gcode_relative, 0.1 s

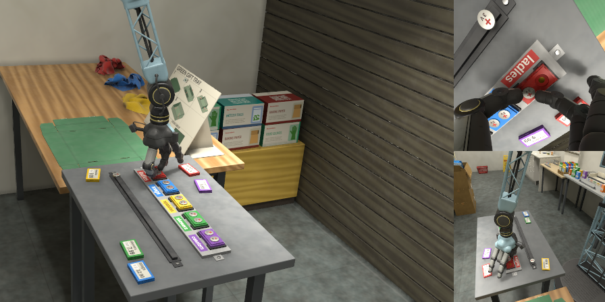R 719 -150 29, 3 1 -100, 89 45 3, 19, tips 0 -23 158, 30 110 168, 0 20 160, -30 111 168. Camera -317 -1491 846, 65 65 -39, 73 -68 10

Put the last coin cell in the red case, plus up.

G91 G1 X-5.0 Y3.1 Z4.3 A0.0 B0.0 C1.0 S25.7
M100 (index) 0.0 2.2 -1.5
M100 (ring) 0.0 2.7 -2.0
